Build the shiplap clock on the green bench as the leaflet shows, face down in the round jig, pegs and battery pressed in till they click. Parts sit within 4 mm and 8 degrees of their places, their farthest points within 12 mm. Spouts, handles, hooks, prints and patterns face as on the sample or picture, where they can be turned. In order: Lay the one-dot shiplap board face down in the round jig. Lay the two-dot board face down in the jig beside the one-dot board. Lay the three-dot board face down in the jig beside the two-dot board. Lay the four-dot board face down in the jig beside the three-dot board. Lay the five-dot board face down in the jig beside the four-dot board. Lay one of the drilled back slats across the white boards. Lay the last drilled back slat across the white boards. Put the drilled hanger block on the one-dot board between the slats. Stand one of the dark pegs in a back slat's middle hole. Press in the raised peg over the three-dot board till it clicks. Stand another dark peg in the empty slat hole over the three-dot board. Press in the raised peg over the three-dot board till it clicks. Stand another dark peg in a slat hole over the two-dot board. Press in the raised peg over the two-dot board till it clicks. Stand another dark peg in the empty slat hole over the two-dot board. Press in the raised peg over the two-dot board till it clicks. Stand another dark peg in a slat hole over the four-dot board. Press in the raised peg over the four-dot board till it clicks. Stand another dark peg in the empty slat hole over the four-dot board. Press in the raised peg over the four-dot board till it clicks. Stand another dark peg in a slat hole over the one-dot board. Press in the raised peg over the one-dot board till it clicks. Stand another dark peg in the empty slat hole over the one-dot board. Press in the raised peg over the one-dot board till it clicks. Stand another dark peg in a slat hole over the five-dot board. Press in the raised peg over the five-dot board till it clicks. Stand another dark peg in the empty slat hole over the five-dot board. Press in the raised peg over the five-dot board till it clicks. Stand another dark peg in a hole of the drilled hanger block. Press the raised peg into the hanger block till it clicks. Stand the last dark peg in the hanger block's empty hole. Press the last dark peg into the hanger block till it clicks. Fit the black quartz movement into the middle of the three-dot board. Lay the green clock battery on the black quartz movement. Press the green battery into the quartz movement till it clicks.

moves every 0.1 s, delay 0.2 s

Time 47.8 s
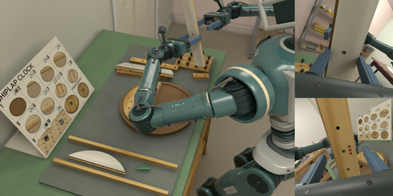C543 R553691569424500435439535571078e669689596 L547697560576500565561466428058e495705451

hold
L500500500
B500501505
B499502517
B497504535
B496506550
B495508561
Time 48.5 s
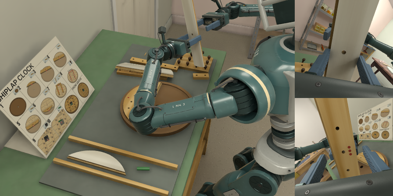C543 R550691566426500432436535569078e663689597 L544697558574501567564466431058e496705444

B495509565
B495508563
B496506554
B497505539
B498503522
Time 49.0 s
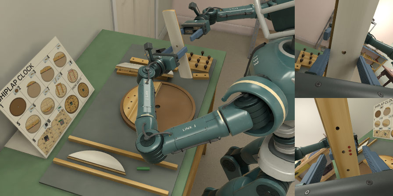C543 R531691545442500419424535555078e638689599 L528697536559500581576466445058e503705417

B500501511
B500502516
B501505533
B501508550
L498500498501500499500 B500509561
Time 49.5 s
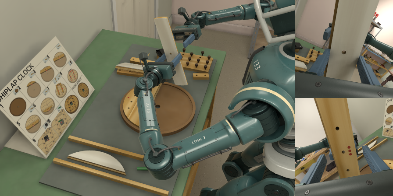C543 R524691535450500414419535547078e625689599 L522697526551501586581466452058e508705405

B500509565
B500509562
B501508553
B500506538
L501499501 B500503520
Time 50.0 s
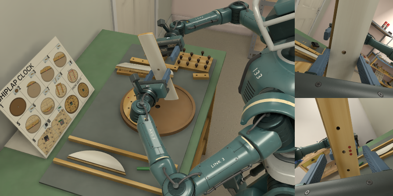C543 R509691509469500405411535529078e595689593 L509697499531500595589466470058e522705379

hold
hold
hold
hold
R500500499
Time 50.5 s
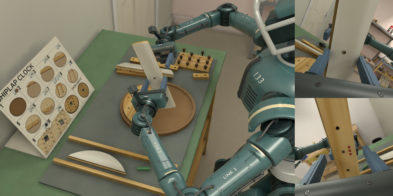C543 R506691500476500403409535522078e585689590 L506697490524500597591466477058e528705371

R499499493
R497499487500501499500
R496499484
R496499485501501499500
R497499488
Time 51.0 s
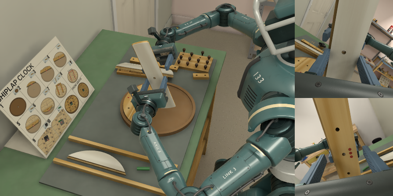C543 R505691496475500403409535523078e583689589 L506697490524500597591466477058e528705371

R498500491
R499501494
hold
R500500500
R500500501500500500460
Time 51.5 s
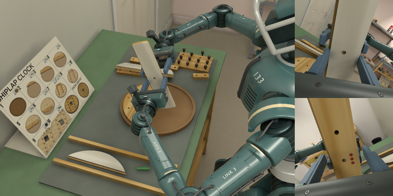C543 R504691491475501403410536524078e580689587 L506697490524500597591466477058e528705371

R500500501500500500460
R500500500500500500460
R500500500500500500460
R500500500500500500460
R500500500500500500490
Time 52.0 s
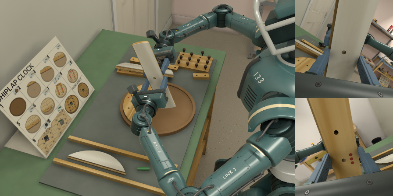C543 R504691491475501403410536524058e580689587 L506697490524500597591466477058e528705371

R500500500500500500490
R500500500500500500490
hold
hold
hold
hold
L500500500500500500518
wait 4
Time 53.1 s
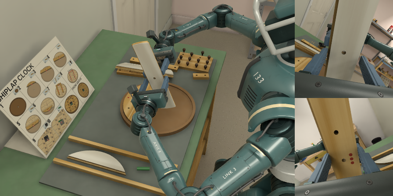C543 R504691491475501403410536524057e580689587 L506697490524500597591466477074e528705371

hold
R501495503 L499500496
R502489507 L497500487
R503495513503500500500 L495500477
R504512517508499499500 L493500468
R503526517515498499500 L491500462
R502531513521497499500 L490500460
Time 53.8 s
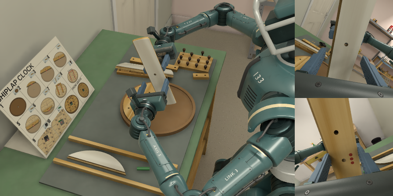C543 R504689494475503403410535524057e581687589 L505697485524500597591466477076e530705368

R501531510525497498500e495472500 L492500464
R501530509526498498500e494469497 L494500473
R501530510526498498500e491471494 L497500483
R502530510525498498500e490473492 L498500493
R501529510525498498500e488474490
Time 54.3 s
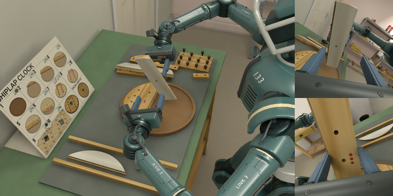C543 R505704501479539410409527533057e581676589 L501697466524500597591466477076e537703357

R501529510525497498500 L500500500
R501529511526497498500
R501528511526498498500
R501527511525498499500
R501527511525497498500
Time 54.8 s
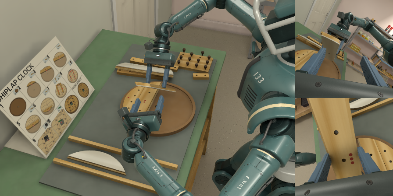C543 R506720507485576437409514538057e575662583 L500697464524499597591466477076e538702356

R501526512525497498500e479477471
R501526512525498498500e478480469
R501527512525498499500e478494473 L500500500
R501529512523498499500e478509478
R501530509516498499500e482516485
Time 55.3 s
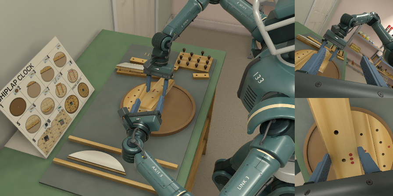C543 R507735513490597478407499537057e564651570 L500697464524499597591466477076e538702356

R501529505508499499500e487520493
R501521502e493515498
R501510501e498508501
R500502500500500500500e500503501
hold
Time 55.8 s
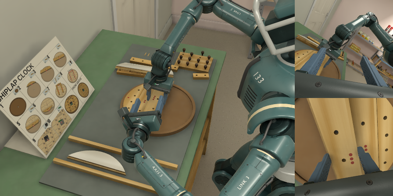C543 R507750517492600503406492534057e556658564 L500697464524500597591466477076e538702356

hold
R501504499
R502510499
R502512500
R501509500
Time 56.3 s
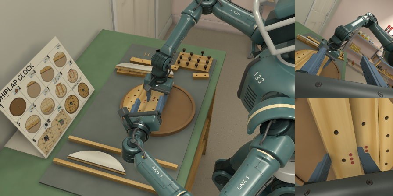C543 R507751517492600503406492534057e556659564 L500697464524499597591466477076e538702356

R500507500
R500506500
hold
R499501500
hold
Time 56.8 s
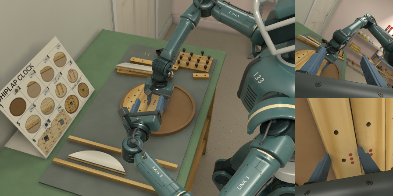C543 R508756517493600503406492534057e555662563 L500697464524499597591466477076e538702356

R499500501
R499500501
hold
hold
R500500500500500500510
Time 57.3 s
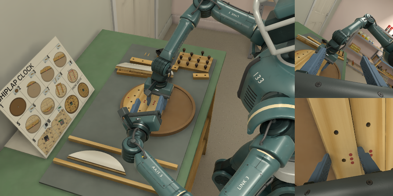C543 R507756517492600503406492534057e554662563 L500697464524500597591466477076e538702356

R500500500500500500508
hold
hold
hold
hold
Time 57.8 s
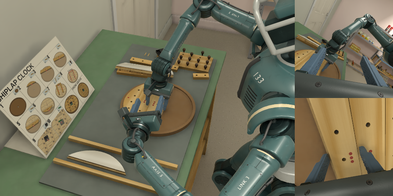C543 R507756517492600503406492534065e554662563 L500697464524500597591466477076e538702356

R500487500
R500475504499501500500
R498471519498507499500
R497476535497514497497
R496484543495523496500
R496492544493529496500e519501521
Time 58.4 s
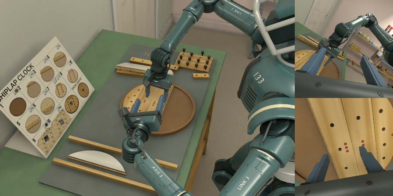C543 R507747522494600501409494540065e558659566 L500697464524499597591466477076e538702356

R496497543492532495500e519510522
R496499542492532495500e517517521
R496501544492533495500
R496500544493533495500
R495500543493533495500
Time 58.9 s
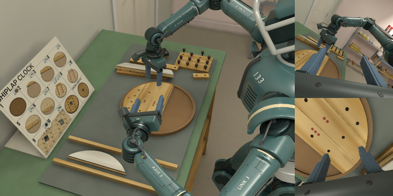C543 R504744548500599487448511585062e570663580 L500697464524500597591466477076e538702356

R495500543492533495500
R495501543492532495500
R495501543493531495500
R494502545493530496500
R494505543494525496500
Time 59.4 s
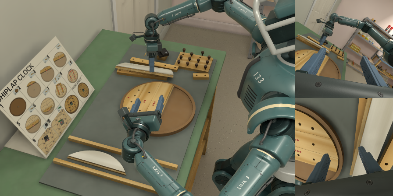C543 R502744569498597475501525597062e574668584 L500697464524500597591466477076e538702356

R495512532497516497500
R496516517499506499500
R498512507
hold
hold
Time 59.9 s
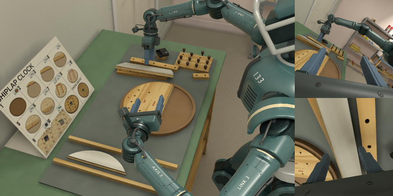C543 R499749585494595468532532589062e572675584 L500697464524500597591466477076e538702356

hold
R499506497501500500500
R498513495502500501500
R498515494
R499513495
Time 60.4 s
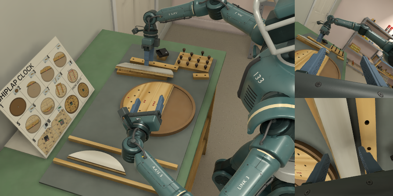C543 R499752584493595470531531590062e572677583 L500697464524500597591466477076e538702356

R498511496
R499510497
hold
R500502500
R500500500
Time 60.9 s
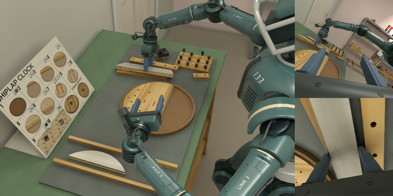C543 R498757582493595470531530590062e571679582 L500697464524499597591466477076e538702356

R500500500500499500460
R500500500500499500460
R500500500500500500460
R500500500500500500490
R500500500500500500490
R500500500500500500490
